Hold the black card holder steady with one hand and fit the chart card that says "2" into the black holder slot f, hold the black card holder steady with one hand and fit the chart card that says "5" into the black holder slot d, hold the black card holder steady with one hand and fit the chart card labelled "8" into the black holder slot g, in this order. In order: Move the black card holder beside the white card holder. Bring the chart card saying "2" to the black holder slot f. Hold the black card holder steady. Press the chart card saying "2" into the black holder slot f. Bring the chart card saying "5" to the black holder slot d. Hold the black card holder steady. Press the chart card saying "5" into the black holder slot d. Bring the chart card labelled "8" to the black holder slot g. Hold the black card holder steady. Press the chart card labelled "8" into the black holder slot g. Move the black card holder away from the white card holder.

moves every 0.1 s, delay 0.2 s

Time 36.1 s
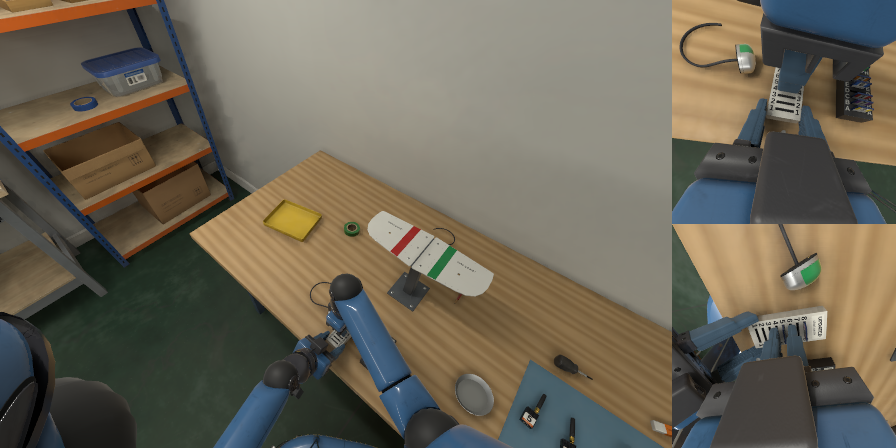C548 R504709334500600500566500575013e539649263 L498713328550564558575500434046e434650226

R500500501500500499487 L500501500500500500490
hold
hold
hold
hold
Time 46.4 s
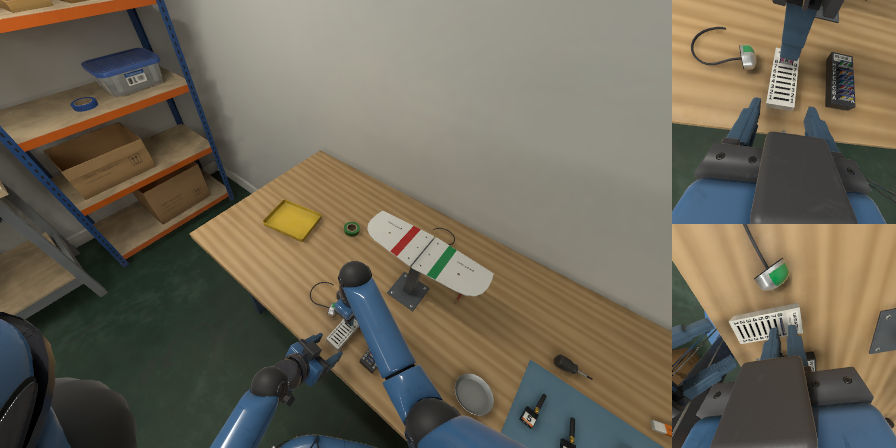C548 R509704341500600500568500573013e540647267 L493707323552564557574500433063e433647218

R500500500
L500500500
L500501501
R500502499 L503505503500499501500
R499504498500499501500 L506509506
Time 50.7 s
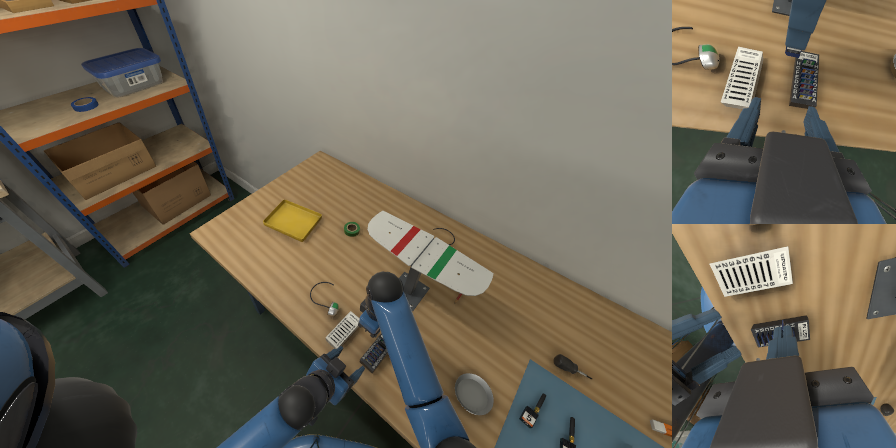C548 R528698326499600500567500574001e550653249 L513705310551565557574501433063e419648233

R503501497500501499500
hold
R499500500
hold
hold
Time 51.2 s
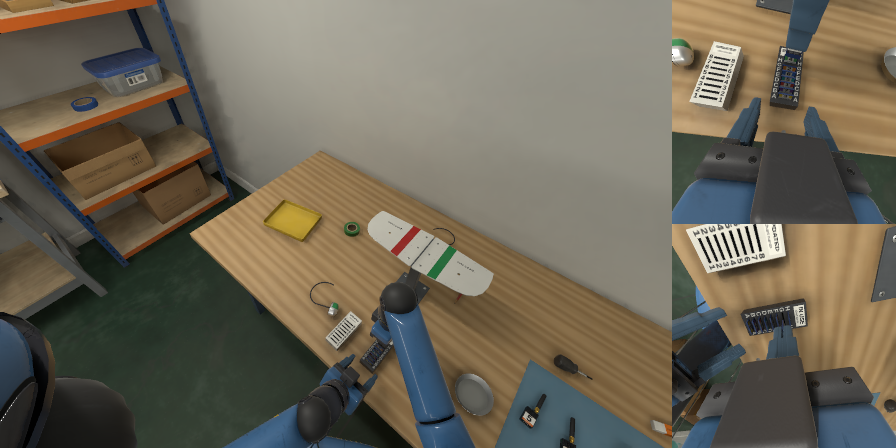C548 R531699323500600500568500574001e551654247 L516707308551565557574501433063e420649236

R500503501 L504505504500501500500
R499506501 L508509507500501499500
R499508500 L510512510
R500509500 L509512510499501500460
R500507500 L507508508499501500460
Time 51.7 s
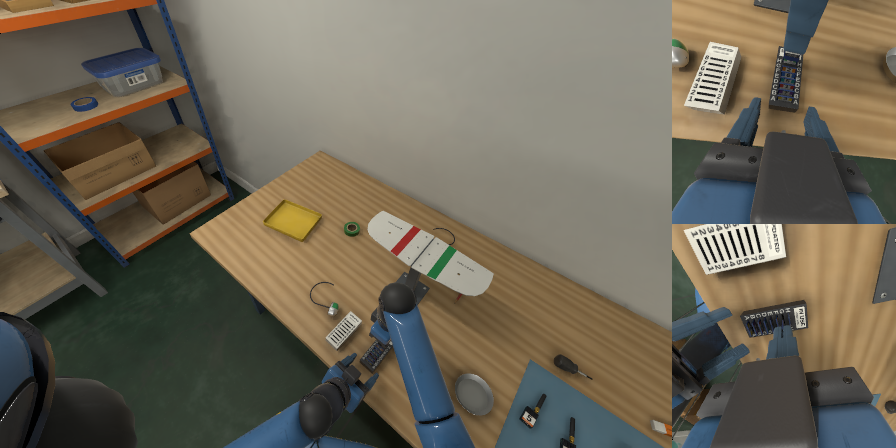C548 R531701324500600500568500574001e550654247 L519710310552564556573500432063e424650237

R500505500 L504504504500500500460
hold
L500500500500500500460
L499500500500500500460
L499500500500500500490
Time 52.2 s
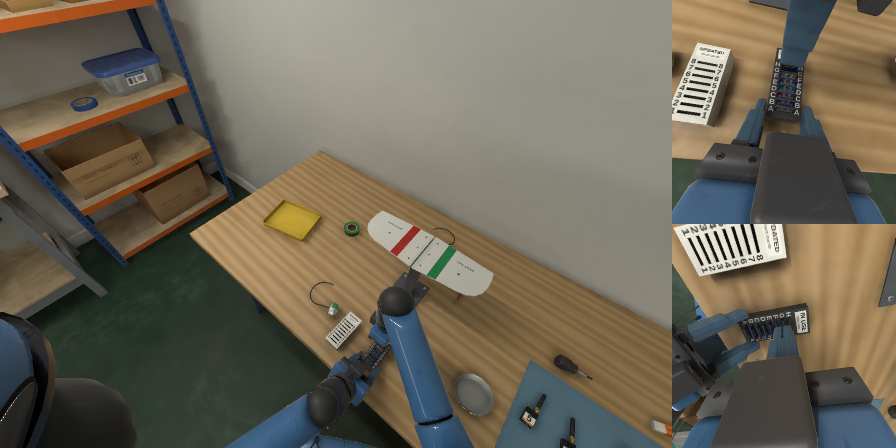C548 R531704324500600500568500574001e550654246 L521713313552564556573500432046e427651238

L500500500500500500490
L500500500500500500490
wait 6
R500501500
R500503500499499500500
R500505499
hold
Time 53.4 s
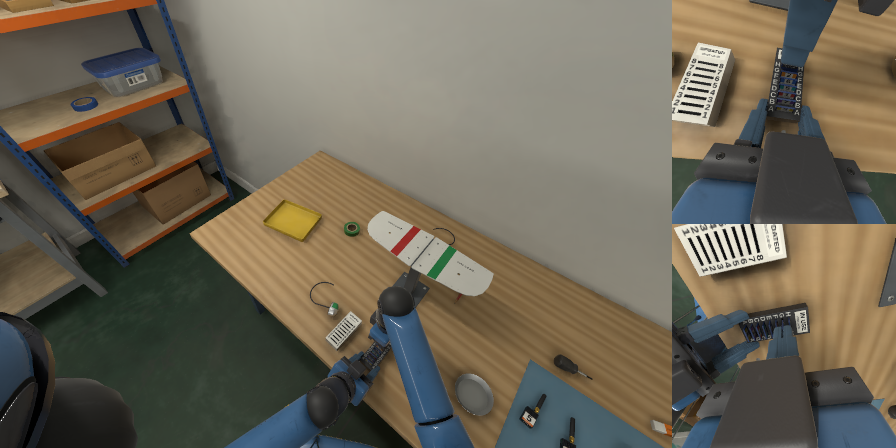C548 R531704324500600500568500574001e550654247 L521713313552564556573500432045e427651238

hold
hold
R500503500
R500506500500500501512
hold
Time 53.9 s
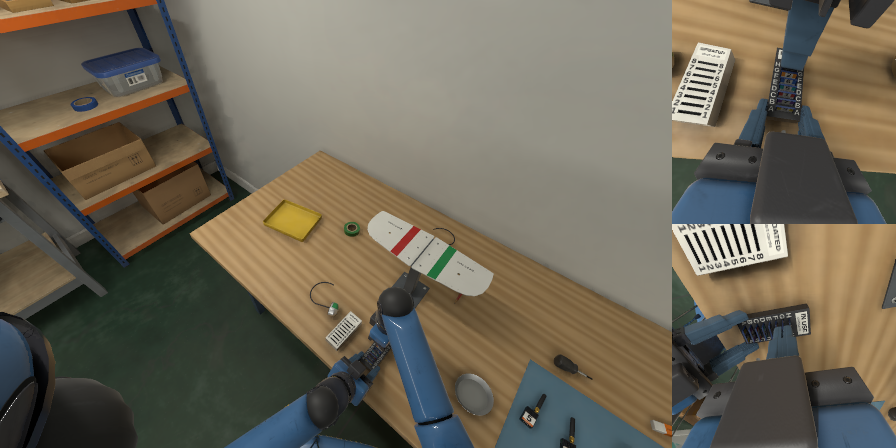C548 R531706324500600499567500574001e550654247 L521713313552564556573500432045e427651238

hold
hold
hold
hold
hold
hold
